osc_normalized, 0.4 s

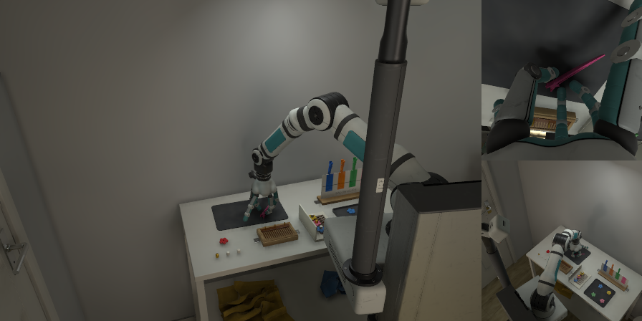R 599 336 826, 0 -1 -100, -48 -88 1, 28, tips 0 -22 147, 113 -37 129, 13 18 147, -13 18 147, -112 -37 129. Base. Camera -689 489 1733, 89 -4 -46, -7 -100 -4

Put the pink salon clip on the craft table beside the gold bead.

[-0.005, 0.000, -0.040, 0.000, 0.000, 0.000, 0.85, 0.000, 0.047, 0.001, 0.000, 0.000, 0.000, -0.030, -0.040, 0.002, 0.028, -0.035, 0.005, 0.000, 0.000, 0.000, 0.000, 0.000, 0.000]
